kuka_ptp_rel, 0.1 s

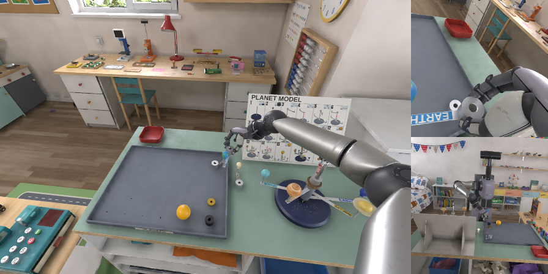R joints 105 52 65 78 -55 -43 -1, 601 -173 961, -14 35 -93, 94 34 -1, 22, tips 12 21 104, 20 56 105, 5 57 105, -9 36 47. Torso joints 757. Base. Head -8 41. Camera 135 -14 1438, 75 -10 -66, -14 -99 0

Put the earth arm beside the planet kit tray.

PTP_REL {A1 -1.72, A2 -4.81, A3 -0.50, A4 -3.84, A5 0.35, A6 1.91, A7 1.56}
GRIP(8.0)
